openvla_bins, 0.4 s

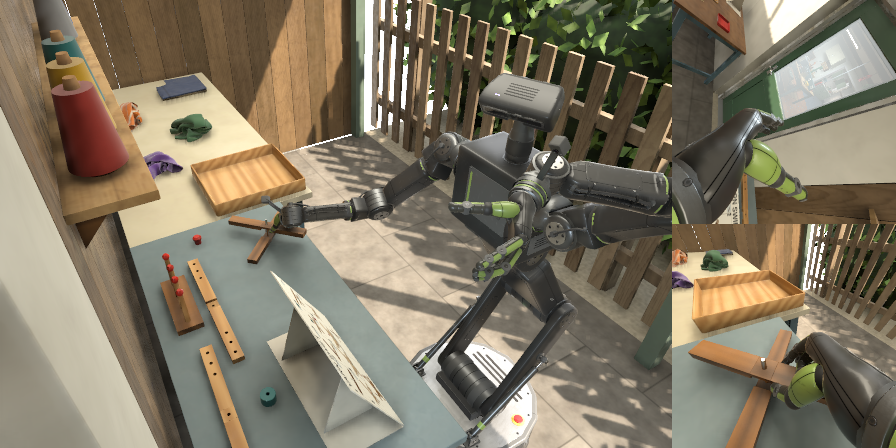R -223 10 1801, -52 55 66, 30 -60 74, 16, tips 16 26 124, 15 70 125, 6 45 63, -10 43 56, -22 42 51. L 213 19 797, -97 17 -15, -22 -81 54, 96, tips 15 12 123, 21 -106 124, 4 -106 125, -13 -107 122, -28 -104 102. Base. Camera 1151, -2 -80 -60

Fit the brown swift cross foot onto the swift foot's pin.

129 134 132 128 128 128 2 128 128 128 128 128 128 128 128 128 128 128 128 128 128 128 128 128 128 128 128 128 255 128 128 128 128 128 128 128 128 128 128 128 128 128 128 128 128 128 128
